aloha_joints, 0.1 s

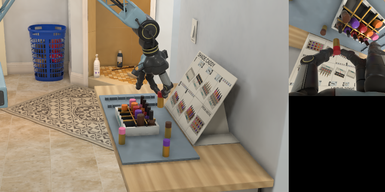R joints 57 38 47 107 -25 32 -108, 736 -196 182, 32 14 -94, -30 95 4, 19, tips 0 -22 175, 30 105 172, 0 20 177, -30 104 172. Torso joints 547. Camera 105 -1649 738, 34 88 -34, 94 -35 4
[0.998, 0.664, 0.828, 1.862, -0.430, 0.560, -1.883, 0.13, 0.000, -0.022, 0.175, 0.030, 0.105, 0.172, 0.000, 0.020, 0.177, -0.030, 0.104, 0.172, 0.547]

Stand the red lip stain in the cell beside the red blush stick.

[1.060, 0.603, 0.905, 1.965, -0.399, 0.548, -1.922, 0.03, 0.000, -0.012, 0.171, 0.030, 0.108, 0.169, 0.000, 0.006, 0.172, -0.030, 0.096, 0.176, 0.547]
